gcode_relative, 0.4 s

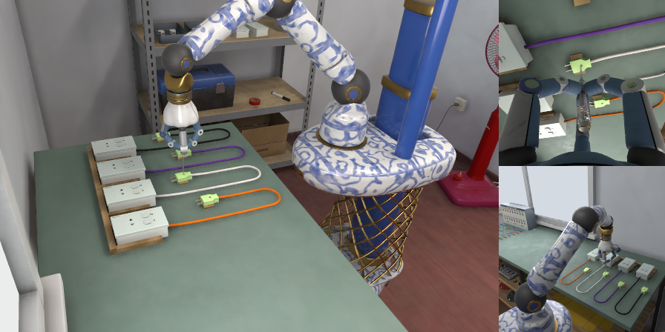R 573 3 93, -2 -3 -100, -74 67 0, 7, tips 0 -9 130, 9 6 130, -11 8 130. Base. Camera 831 964 686, -36 -76 -54, -92 40 5

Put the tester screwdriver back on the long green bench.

G91 G1 X-0.4 Y0.6 Z1.4 A0.1 B-0.1 C10.1 S18.3
